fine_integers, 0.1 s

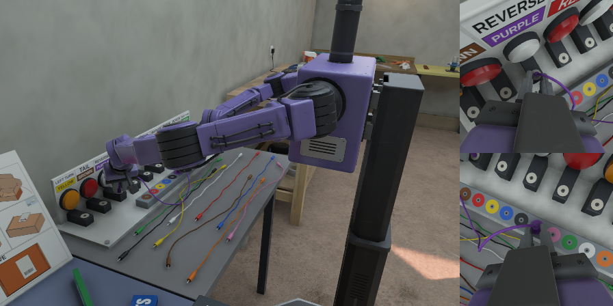R 558 -32 64, 45 30 -84, 55 -83 0, 18. L 659 197 65, 42 -36 -84, -65 -76 0, 18. Base. Camera -36 1000 634, 33 -85 -40, -92 -38 4
55799,-3180,6406,-27414,-8273,-8031,1805,65880,19671,6457,26565,-9855,7936,1813,0,0,0

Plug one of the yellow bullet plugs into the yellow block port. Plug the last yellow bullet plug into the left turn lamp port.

55469,-3381,6852,-27469,-8379,-7940,1805,65536,19964,6947,26644,-9891,7841,1813,4,0,-3
